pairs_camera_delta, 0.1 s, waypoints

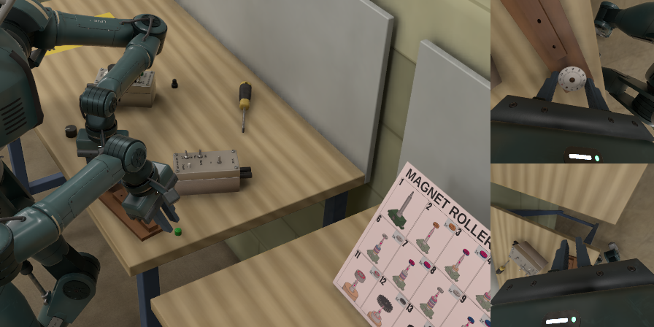R -149 114 1608, 31 63 71, -46 75 -46, 15. L -319 30 1880, -3 78 63, -100 -3 0, 51. Base. Camera 1247, 2 -78 -63

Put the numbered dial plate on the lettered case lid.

L: position x=+0 y=-4 z=-3 rotation rx=-0.2 ry=+0.1 rz=+0.0 grip=-3 | base forward=+1 left=-1 turn_left=+0.0
